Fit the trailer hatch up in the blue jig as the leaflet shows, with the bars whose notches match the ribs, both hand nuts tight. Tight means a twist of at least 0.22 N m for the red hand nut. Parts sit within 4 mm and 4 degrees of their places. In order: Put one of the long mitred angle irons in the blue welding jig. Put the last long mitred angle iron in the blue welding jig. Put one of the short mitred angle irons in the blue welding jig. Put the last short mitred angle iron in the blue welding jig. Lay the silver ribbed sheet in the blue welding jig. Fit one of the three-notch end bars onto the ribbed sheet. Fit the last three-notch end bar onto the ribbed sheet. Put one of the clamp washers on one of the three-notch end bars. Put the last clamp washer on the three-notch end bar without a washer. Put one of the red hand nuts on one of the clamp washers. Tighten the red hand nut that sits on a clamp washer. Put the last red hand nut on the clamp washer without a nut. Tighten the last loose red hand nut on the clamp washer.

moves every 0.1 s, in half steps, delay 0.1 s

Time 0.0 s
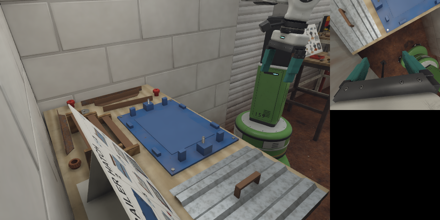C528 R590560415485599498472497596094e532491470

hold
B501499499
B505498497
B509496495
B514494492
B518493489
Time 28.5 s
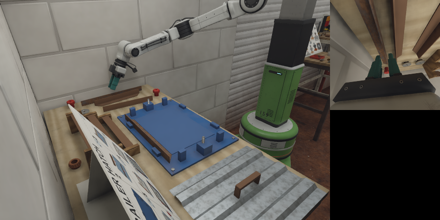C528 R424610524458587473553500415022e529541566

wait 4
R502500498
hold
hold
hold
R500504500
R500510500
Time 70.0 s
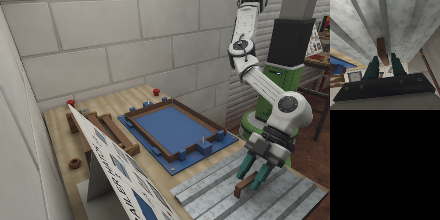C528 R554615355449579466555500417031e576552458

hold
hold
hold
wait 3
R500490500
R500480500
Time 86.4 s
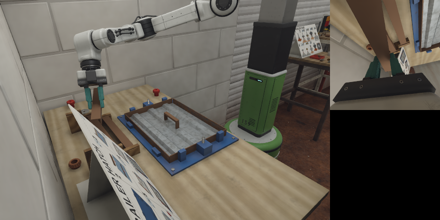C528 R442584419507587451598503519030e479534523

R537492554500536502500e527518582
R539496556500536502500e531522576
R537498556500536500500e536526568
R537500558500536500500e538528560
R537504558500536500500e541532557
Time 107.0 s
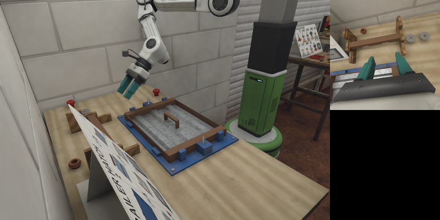C528 R451588452441571461445500583058e483503548

R402518530
R402522526
R402528522
R405532516
R409544513
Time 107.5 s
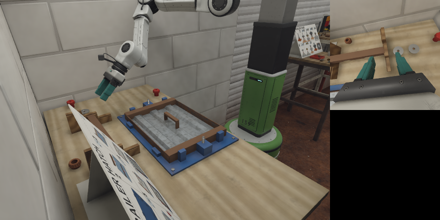C528 R424594459441571461445500583058e483507547

R417556511
R439568508
R464570504
R486552501
R498530500
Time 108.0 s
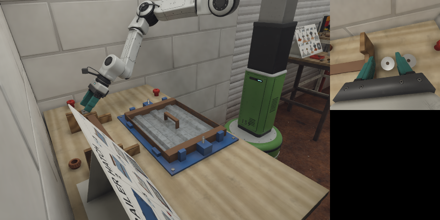C528 R407611461441571461445500583058e482522542

R500512500
hold
hold
hold
hold
R500512498
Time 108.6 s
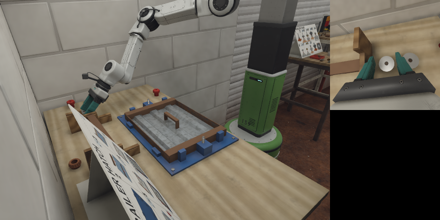C528 R407613461441570461445500583058e482524541

R498524498
R498528498
R498526500
hold
R500504500
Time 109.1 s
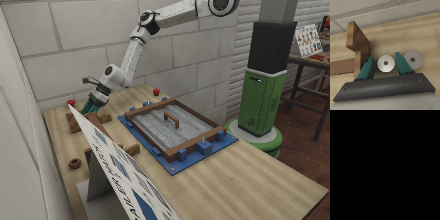C528 R407619461441571461445500583058e483530540

R502500500502500500500
R502500500502500500460
R500498500500500500460
R500498500500500500460
R500500500
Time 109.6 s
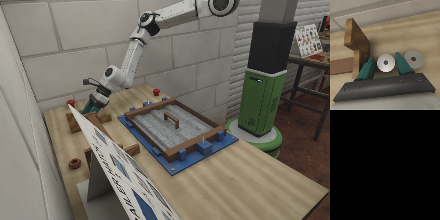C528 R407619461441571462445499583050e483529540

R500500500500500500460
R500500500500500498490
R500500500500500500490
R500500500500500500490
hold
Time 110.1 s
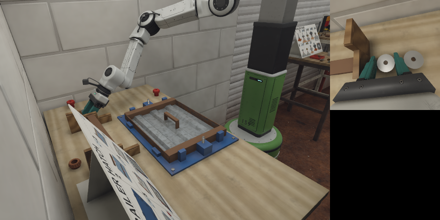C528 R407619461441571462445499583049e482529539

hold
hold
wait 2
R502492500
R502480500
R500464500
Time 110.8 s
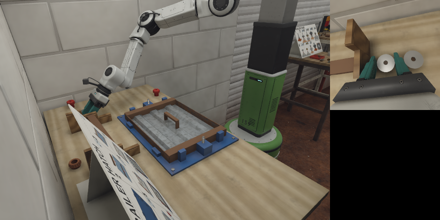C528 R407616461441571462445499583049e482527540

R500456500
R500460500
R500472500
R500486500
hold
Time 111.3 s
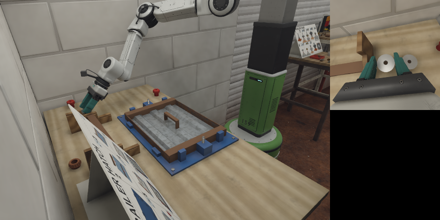C528 R407609461441571462445499583049e481519541

hold
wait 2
R500490500
R500478500
R500460500
R506444498
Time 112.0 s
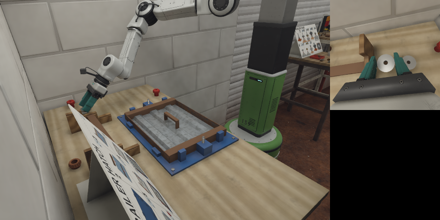C528 R407605461441571462445499583049e480515541

R529436488
R554438475
R574452462
R587466457
R593478453
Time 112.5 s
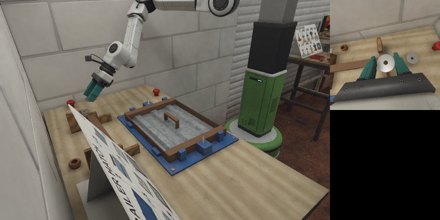C528 R422591453441571462445499583049e480501541

R595482454
R595486452498500500500e493506484
R595490452
R597492452
R597494452
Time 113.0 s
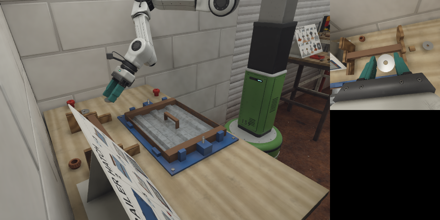C528 R448587440441571461445500583049e478502535

R597496454
R595498454500500502500
R595498454
R597500452
R597502452
